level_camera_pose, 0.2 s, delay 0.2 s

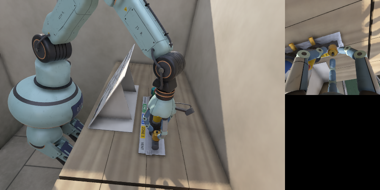R 92 428 449, 0 100 0, -75 0 -66, 35, tips 0 -26 146, 22 13 146, -22 13 146. Base. Camera 521, 4 53 85, 100 -8 0
R523607362500600500425500434035t500500500i500500500m500500500 B500500500

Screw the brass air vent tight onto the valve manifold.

R523607362500600500499500400036t500499500
